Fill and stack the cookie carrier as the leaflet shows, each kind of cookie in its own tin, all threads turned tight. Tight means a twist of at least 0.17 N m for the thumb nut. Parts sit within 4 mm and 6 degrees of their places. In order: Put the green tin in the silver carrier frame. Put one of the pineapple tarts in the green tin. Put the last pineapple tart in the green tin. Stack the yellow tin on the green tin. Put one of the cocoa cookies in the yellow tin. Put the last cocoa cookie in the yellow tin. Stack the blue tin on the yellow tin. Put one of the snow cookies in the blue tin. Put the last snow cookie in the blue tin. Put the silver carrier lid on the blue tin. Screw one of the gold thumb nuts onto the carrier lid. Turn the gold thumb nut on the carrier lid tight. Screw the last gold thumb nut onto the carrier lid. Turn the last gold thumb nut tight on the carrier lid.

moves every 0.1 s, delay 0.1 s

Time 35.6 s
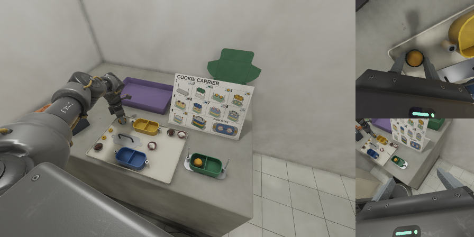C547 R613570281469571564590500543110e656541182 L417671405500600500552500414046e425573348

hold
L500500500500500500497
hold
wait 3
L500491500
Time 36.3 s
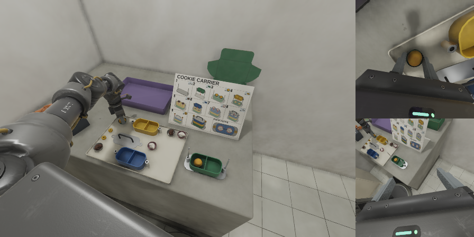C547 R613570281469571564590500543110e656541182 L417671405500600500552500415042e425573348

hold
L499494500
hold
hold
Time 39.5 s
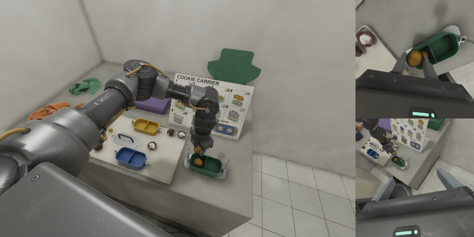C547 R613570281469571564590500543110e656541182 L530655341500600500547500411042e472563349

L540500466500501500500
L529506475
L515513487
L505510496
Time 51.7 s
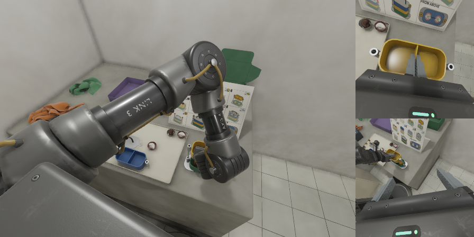C547 R613570281469571564590500543110e656541182 L537644334520576562595501469003e513541325

Re500501500 L500525500e494531508
L499527500
L499525500
L500520499
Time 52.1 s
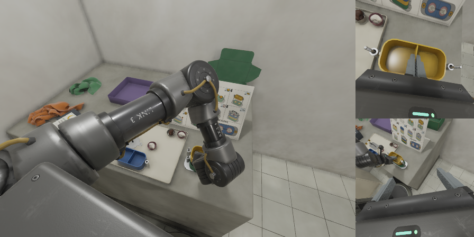C547 R613570281469571564590500543110e656541182 L537654334520576562595501469003e512552326

L500514499500500500520e495517504
L500506500
L499502500
hold
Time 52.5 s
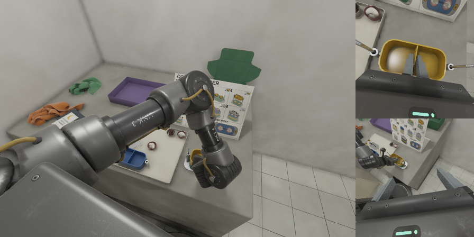C547 R613570281469571564590500543110e656541182 L537659334520576562595501469017e510559327

hold
L500500500
hold
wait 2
L499488500
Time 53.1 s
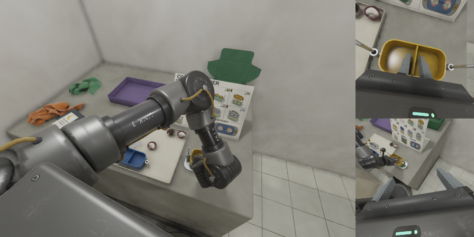C547 R613570281469571564590500543110e656541182 L537659334520576562595501469023e510559327

L500476500
L500469500
L499467501499500500500
L493463507497498500500e486460511
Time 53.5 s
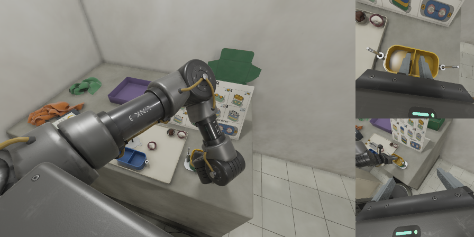C547 R613570281469571564590500543110e656541183 L537649334520576562595500469023e510553328

L486464516494494500536e478449514
L477482525490491500500e463462524
L471500530486488500500e444486536
L469511534484487500500e430509542
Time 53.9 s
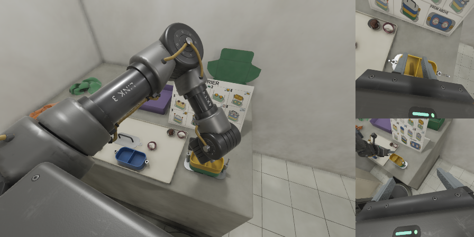C546 R613570281469571564590500543110e656541183 L530639341515582555597498478044e501536335

L468514536484487500500e429514536
L467513535485487500500
L468512533485487499500
L470511532485487499500
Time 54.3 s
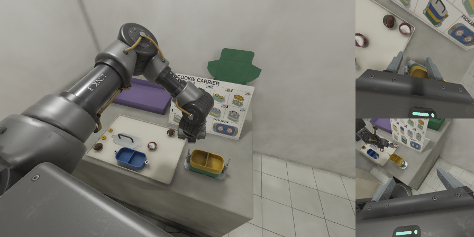C547 R613570281469571564590500543110e656541182 L517644355506593538600495498059e474540348

L470511533485487500500e456512509
L469512533485488500500e461517506
Re500500500 L469513533485488500500e468518505
L469513533485487500500e479515503
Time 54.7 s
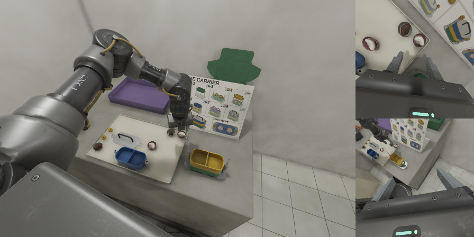C547 R613569281469571564590500543110e656540183 L504648369501599517598496517059e455544353

L472514530487488499500
L480523520491491500500
L492526510496496500500
L499519502
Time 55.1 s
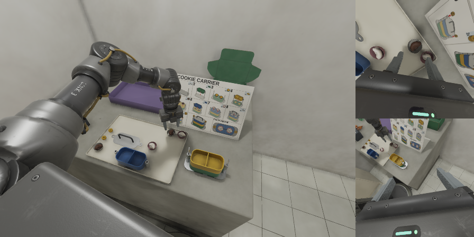C547 R613570281469571564590500543110e656541182 L494657380500600500595500532059e450552353

hold
hold
hold
L499500500
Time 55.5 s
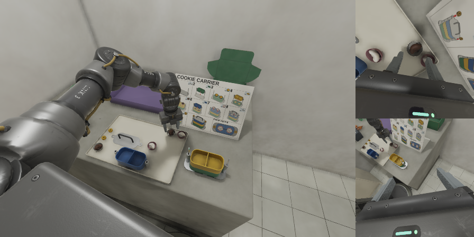C547 R613570281469571564590500543110e656541182 L494661380500600500595500532059e451556353

hold
L500502501
L498511504
L496521507
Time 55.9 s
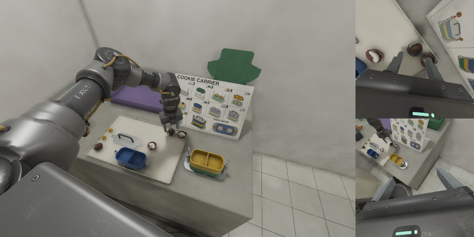C547 R613570281469571564590500543110e656541182 L494661380500600500595500532059e451556353

L496525506
L499523503
L500514500
hold
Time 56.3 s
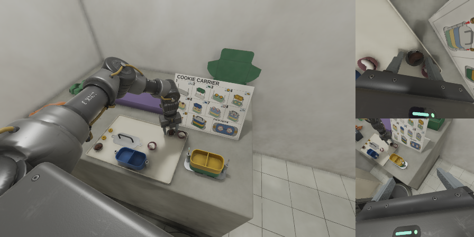C547 R613570281469571564590500543110e656541182 L493671382500600500595500532059e453563352

hold
L500499500500500500497
hold
hold
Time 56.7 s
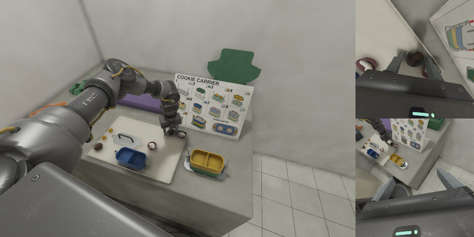C547 R613570281469571564590500543110e656541182 L493671382500600500595500532059e454564352

L500500500500500500497
hold
L500500500500500500497
hold
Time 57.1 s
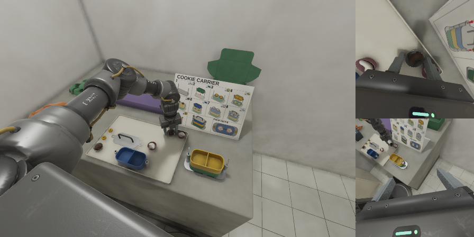C547 R613570281469571564590500543110e656541182 L493671382500600500595500532050e454564352

L500500500500500500497
hold
L500500499500500500497
hold
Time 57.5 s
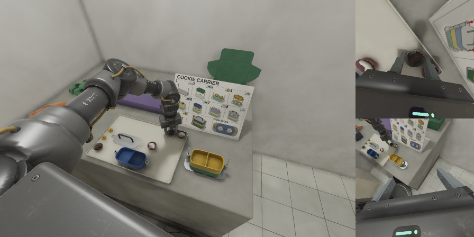C547 R613570281469571564590500543110e656541182 L493671382500600500595500532047e454564352

hold
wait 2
L499487500
L501473499
L507462492500499500500
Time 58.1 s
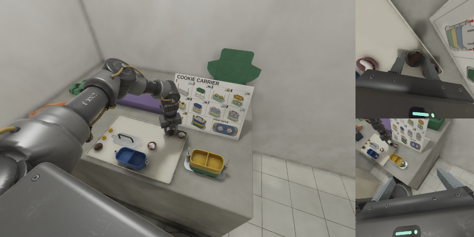C547 R613570281469571564590500543110e656541182 L493670382500600500595500532047e453563352

L513460481500498500500e495471503
L521464471500497500500e501473502
L525470464499497500500
L528474461499497500500
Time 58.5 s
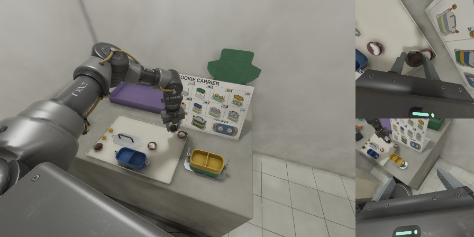C547 R613570281469571564590500543110e656541182 L498654375500600501594500535047e451551353

L528475462499497500500
L528475462499497500500
L527475461499497500500
L528475461500497501500
